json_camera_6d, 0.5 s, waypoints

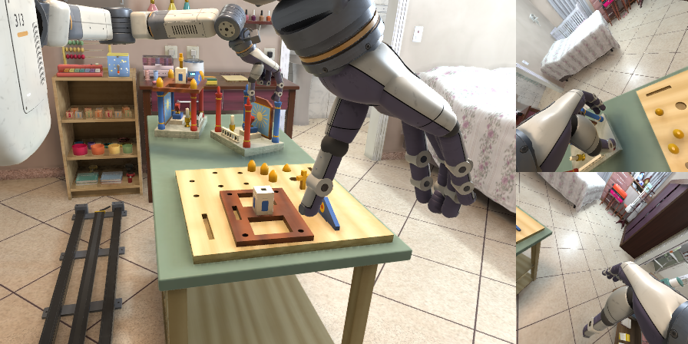R 101 23 360, -5 92 38, 96 -5 26, 96, tips 15 -12 123, 21 106 124, 4 106 125, -13 107 122, -28 104 102. L 18 -212 1152, -5 92 38, -87 15 -47, 58, tips 14 -10 124, 23 -83 126, 6 -83 125, -10 -40 66, -22 -39 60. Base. Camera 439, 5 -92 -38
{"right": {"position": [0.101, 0.023, 0.360], "rotation": [-0.260, -0.378, 0.888, 0.964, -0.053, 0.260], "gripper": 0.096, "thumb": [0.015, -0.012, 0.123], "index": [0.021, 0.106, 0.124], "middle": [0.004, 0.106, 0.125], "ring": [-0.013, 0.107, 0.122], "little": [-0.028, 0.104, 0.102]}, "left": {"position": [0.018, -0.212, 1.152], "rotation": [0.486, 0.356, -0.798, -0.872, 0.146, -0.467], "gripper": 0.058, "thumb": [0.014, -0.010, 0.124], "index": [0.023, -0.083, 0.126], "middle": [0.006, -0.083, 0.125], "ring": [-0.010, -0.040, 0.066], "little": [-0.022, -0.039, 0.060]}, "base": [0.000, 0.000, 0.000]}

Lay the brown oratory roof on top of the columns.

{"right": {"position": [0.101, 0.023, 0.360], "rotation": [-0.260, -0.378, 0.888, 0.964, -0.053, 0.260], "gripper": 0.096, "thumb": [0.015, -0.012, 0.123], "index": [0.021, 0.106, 0.124], "middle": [0.004, 0.106, 0.125], "ring": [-0.013, 0.107, 0.122], "little": [-0.028, 0.104, 0.102]}, "left": {"position": [0.016, -0.106, 0.982], "rotation": [0.349, 0.371, -0.861, -0.936, 0.088, -0.341], "gripper": 0.058, "thumb": [0.015, -0.010, 0.124], "index": [0.023, -0.083, 0.126], "middle": [0.006, -0.083, 0.125], "ring": [-0.010, -0.040, 0.066], "little": [-0.021, -0.039, 0.060]}, "base": [0.000, 0.000, 0.000]}
